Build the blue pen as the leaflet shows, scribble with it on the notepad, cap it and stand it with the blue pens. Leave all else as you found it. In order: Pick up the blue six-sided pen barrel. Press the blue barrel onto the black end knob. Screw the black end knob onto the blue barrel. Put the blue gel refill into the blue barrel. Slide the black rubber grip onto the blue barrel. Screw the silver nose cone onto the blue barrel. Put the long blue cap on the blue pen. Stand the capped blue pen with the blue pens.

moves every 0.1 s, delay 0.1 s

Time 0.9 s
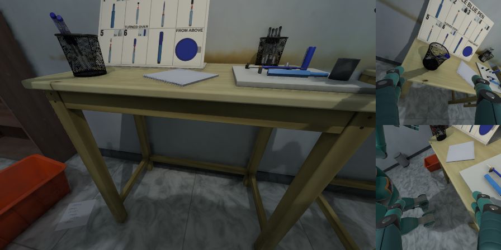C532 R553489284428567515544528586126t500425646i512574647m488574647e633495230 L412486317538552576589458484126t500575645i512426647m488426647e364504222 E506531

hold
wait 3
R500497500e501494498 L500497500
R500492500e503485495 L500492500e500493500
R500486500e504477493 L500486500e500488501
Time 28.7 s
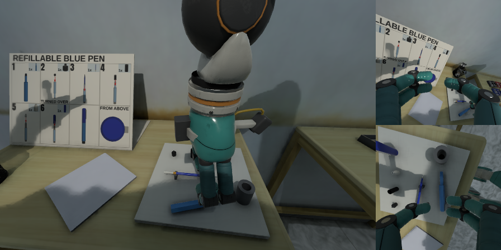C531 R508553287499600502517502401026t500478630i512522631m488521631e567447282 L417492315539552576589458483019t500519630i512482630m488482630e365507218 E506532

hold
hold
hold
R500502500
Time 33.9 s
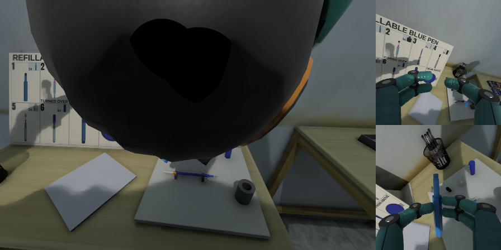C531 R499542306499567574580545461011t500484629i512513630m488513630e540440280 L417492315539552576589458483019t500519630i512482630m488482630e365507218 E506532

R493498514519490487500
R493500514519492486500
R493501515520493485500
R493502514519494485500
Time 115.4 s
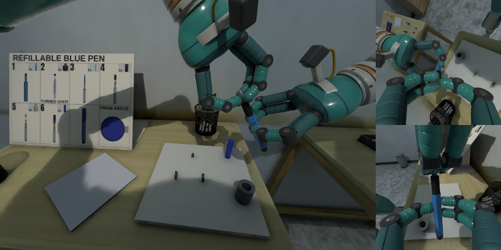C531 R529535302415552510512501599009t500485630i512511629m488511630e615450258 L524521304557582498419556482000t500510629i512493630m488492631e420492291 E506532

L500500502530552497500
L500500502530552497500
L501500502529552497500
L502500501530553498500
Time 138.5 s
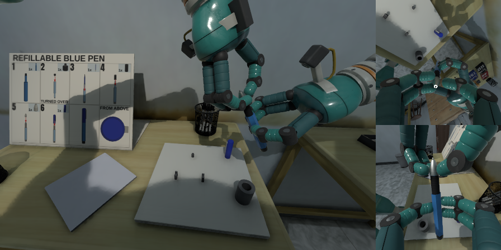C531 R529535302415552510512501599009t500485630i512511629m488511630e615450258 L525521305549587495570464562015t500518629i512484631m488486630e424483295 E506532

Li500496500m500494500
Lt500501500m500497500
hold
hold
L500499500
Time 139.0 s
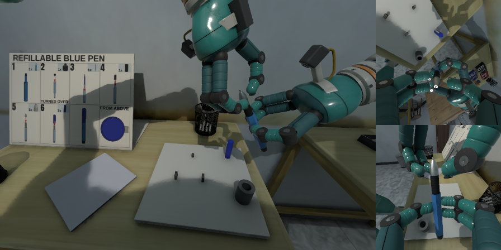C531 R529535302415552510512501599009t500485630i512511629m488511630e615450258 L525521305549587495570464562027t500523630i512478630m488478630e424483295 E506532

L497494500
L493488501
L489482502
L487480502498497500500
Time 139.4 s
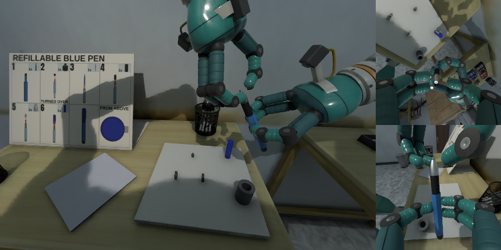C531 R528535302415552510512501599009t500485630i512511629m488511630e614450258 L523517305549587495570464562027t500523630i512478630m488478630e423481295 E506532

R503500500 L488487503491484503500
R507500499 L491497505484469506500
R509500499 L493503507480460507500e501493501
R508500499 L494506507479456507500e503494501
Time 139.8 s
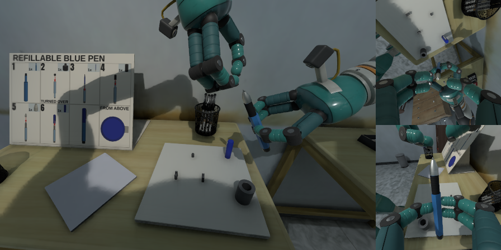C531 R530535302415552510512501599009t500485630i512511629m488511630e615450258 L519513307546589496548479585027t500523630i512478630m488478630e421478295 E506532

R508500499 L494509507479455508500e504497501
R508500499 L494510507480455508500e505499502
R508500499 L495509507481454507500e505499502
R508500499 L496509507482453507500
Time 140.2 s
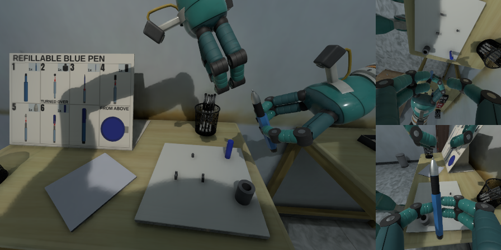C531 R534535302415552510512501599009t500485630i512511629m488511630e616450256 L516517310538592496484511598027t500523630i512478630m488478630e422476295 E506532

R508500499 L497509507483454507500
R508500499 L498511506484453507500
R508500499 L500512506485452507500
R508500499 L501512506486452507500
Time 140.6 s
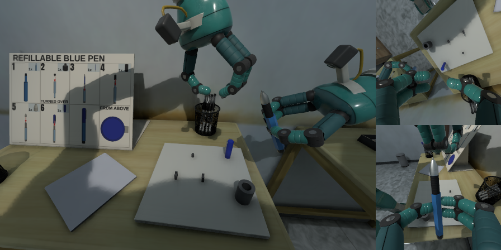C531 R537534301415552510512501599009t500485630i512511629m488511630e618449254 L515521313531595497424527559027t500523630i512478630m488478630e425477296 E506532

R508500499 L503513506487452507500
R508500499 L504514506488452507500
R508500500 L506516506489452507500e516502501
R509500500 L508517506490451507500
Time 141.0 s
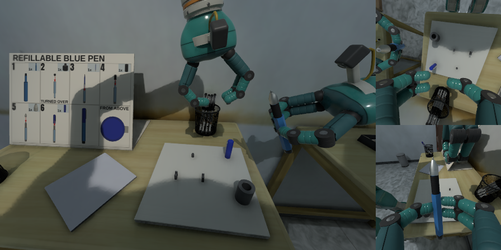C531 R541534301415552510512501599009t500485630i512511629m488511630e619449253 L516527316523597497403522490027t500523630i512478630m488478630e430478296 E506532

R509500499 L509517506492451506500
R508500499499500500500 L510518505493451506500
R507500499t500509494m500495498 L512518505494450506500
R508500499 L514519505494450506500
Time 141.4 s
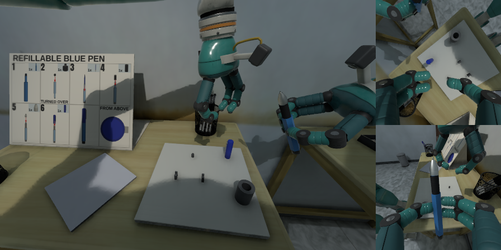C531 R544535301415552510512501599009t500485630i512511629m488511630e620449251 L520535318515599499434509425027t500523630i512478630m488478630e439481296 E506532

R508500499 L514520505495451506500
R508500499 L513520505496450506500e527506496
R508500499 L514520505498450506500e528505495
R508500499 L514519506499451506500e528506493
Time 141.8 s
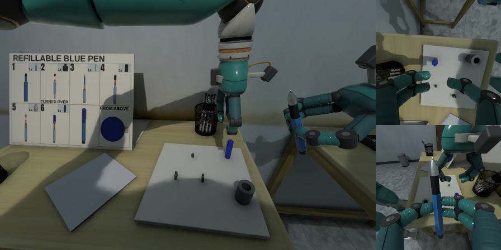C531 R548535300415552510512502599009t500486629i512511629m488512630e621448250 L525544320506600499502499400027t500523630i512478630m488478630e450485295 E506532

R508500499 L512516504500459505500
R508499500 L508511503501470503500
L504506502501483501500
hold
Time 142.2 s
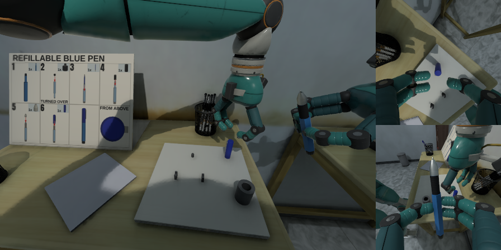C531 R551534300415552510512501599009t500486629i512511629m488512630e622448248 L530550322500600500553500415027t500523630i512478630m488478630e461487292 E506532

hold
hold
L501509499
L502519499
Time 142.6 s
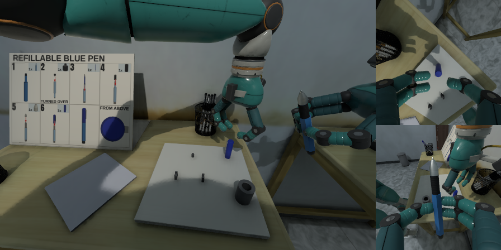C531 R551534300415552510512501599009t500486629i512511629m488512630e622448248 L530550322500600501555500417027t500523630i512478630m488478630e461487292 E506532

L502523500
L500521501
L500515500
L500509500
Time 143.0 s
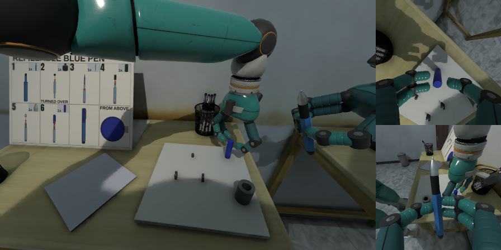C531 R551534300415552510512502599009t500486629i512511629m488512630e622448248 L530560322500600500555500416027t500523630i512478630m488478630e463491290 E506532

L500504500
Rm500493497
hold
Lt500495500i500504500m500504500
Lt500494500i500505500m500505500
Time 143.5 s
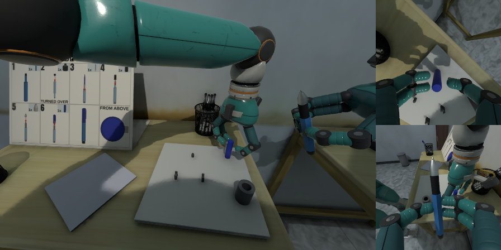C531 R551534300415552510512502599009t500486629i512511629m488512631e622448248 L530561322500600500555500416027t500523630i512478630m488478630e464493289 E506532

Li500505500
Lt500496500i500505500m500505500
Li500505500m500505500
Lt500498500i500505500m500505500
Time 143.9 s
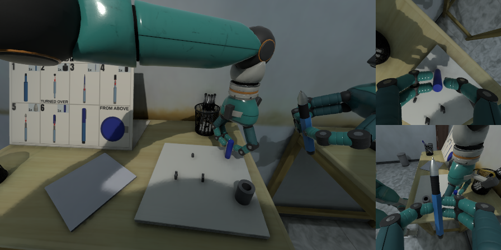C531 R551534300415552510512502599009t500486629i512511629m488512631e622448248 L530561322500600500555500416016t500517630i512484630m488483630e464493289 E506532

Lt500497500i500505500m500505500
Lt500501500i500505500m500499500
Li500505500
Li500505500
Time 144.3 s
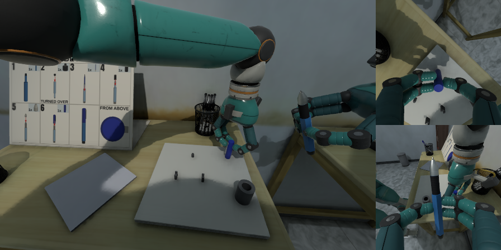C531 R551534300415552510512502599009t500486629i512511629m488512631e622448248 L530561322500600501555500416010t500515630i512489631m488487631e464493289 E506532

Li500505500
Lt500495498i500502499m500504499
Lt500495500i500502500m500504500
Lt500494500m500505500
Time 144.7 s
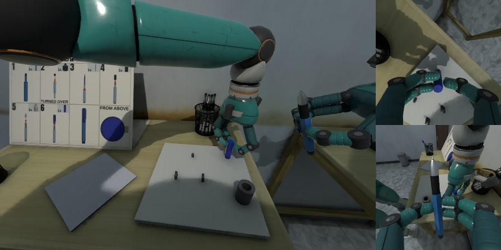C531 R551534300415552510512502599009t500486629i512511629m488512631e622448248 L530561322500600501555500416009t500516630i512495630m488486631e464493289 E506532

Lt500498499i500502499m500502499
Lt500495496i500504497m500505496
Lt500492494i500507496m500508495
Li500505497m500509495
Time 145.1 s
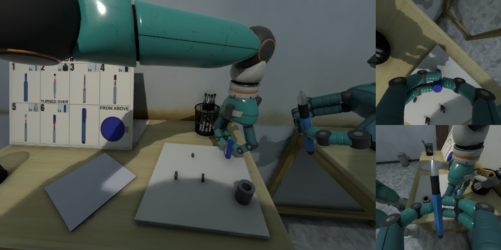C531 R551534300415552510512502599009t500486629i512511629m488512631e622448248 L530561322500600501555500416004t500513629i512496630m488486631e464493289 E506532

L500499500t500492495i500504499m500511495
L500496500t500491495i500501501m500512494
L500492500i500503499m500511494
L500488500m500512494
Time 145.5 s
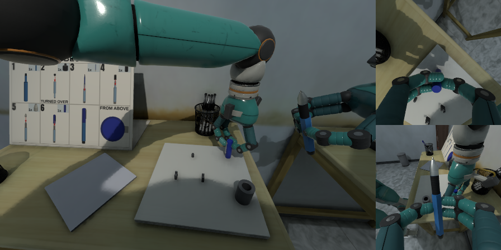C531 R551534300415552510512502599009t500486629i512511629m488512631e622448248 L530560322500600501555500416001t500512629i512501628m488486631e463492289 E506532

Rt500508496m500493496 L500486500t500494497i500501499m500510495
L500485500t500497499i500498501m500508496
L500486500
L500491500
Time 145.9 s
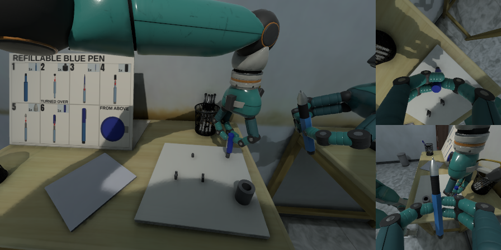C531 R551534300415552510512502599009t500485629i512511629m488512630e622448248 L530555322500600501555500416001t500512629i512502628m488486631e462490290 E506532

hold
hold
R492500500507498499500 L500488500
R482499501514495499500 L498475500e495485506
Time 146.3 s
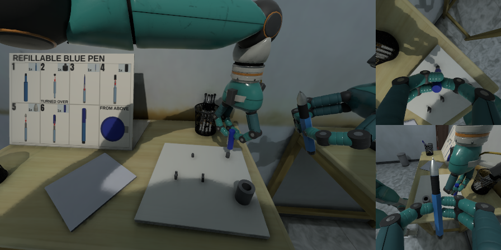C531 R551534300415552510512502599009t500485629i512511629m488512630e622448248 L530553322500600501555500416001t500512629i512500628m488486631e462489291 E506532

R473498502521493499500 L486465499499499499500t500496498i500501500m500509496
R467498502526492498500 L473462497499499497500
R464499502528492496500 L462464496499499495500t500495497m500509495
R463498503529492496500 L458467495499499495500t500494497m500510495
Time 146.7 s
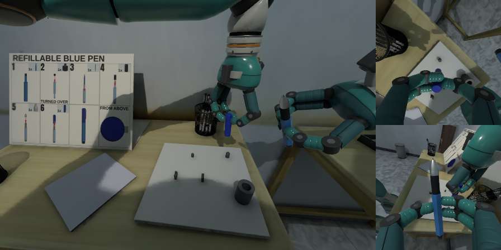C531 R540534301415550517503472596009t500485629i512511629m488512630e623452248 L524539321502600500556499417001t500512629i512501628m488486631e453483295 E506532

R462498503529491495500 L456468495499499495500t500493496i500502499m500511494
R463499503529492494500 L456468496498499495500t500492496
R462499502530492494500 L456470496498499494500t500491495i500503498m500512493e450490495
R461500502530492493500 L454471495498499494500
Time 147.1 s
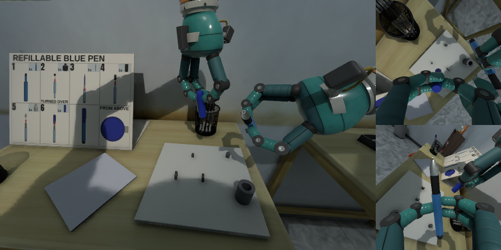C531 R524533302416547527488435575009t500485629i512511629m488512630e623462250 L506525319511599500557494418001t500512629i512502628m488486632e431481296 E506532

R460500503529493492500 L453472495498499495500m500513493
R460501503528493492500 L453475495498499495500i500503499
R459502503529493491500 L452478496499499494500
R458503503529494490500 L451481495499499494500
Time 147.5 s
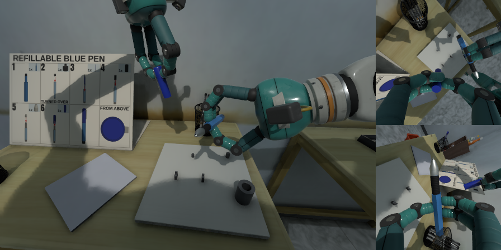C531 R507533304418543537472412538009t500485629i512511629m488512630e618476256 L486513318519598498557487419000t500512629i512502628m488486632e409477291 E506532

R456504503529494489500e466518527 L449483495498499494500
R456504503528495488500 L448486495498499494500
R455505504527495488500 L447490495498498493500t500493496i500501499m500512493
R455506504527495487500 L448492494498498493500t500496498i500498500m500510494
